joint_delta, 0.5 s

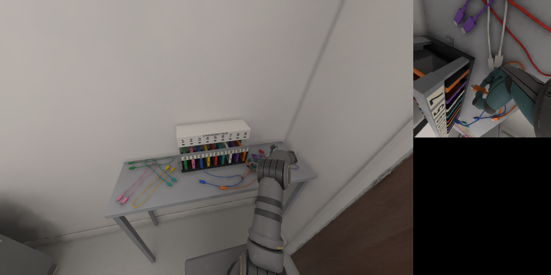R joints 27 55 -28 72 71 89 45, 522 -200 915, 48 88 -3, 4 -6 -100, 3, tips 15 27 90, 15 49 92, 5 37 53. Torso joints 516. Base. Camera 25 140 1504, 79 -17 -59, -21 -98 0

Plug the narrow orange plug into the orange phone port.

R501500504507514504574498t501508497i501492496m500500500 B500500500
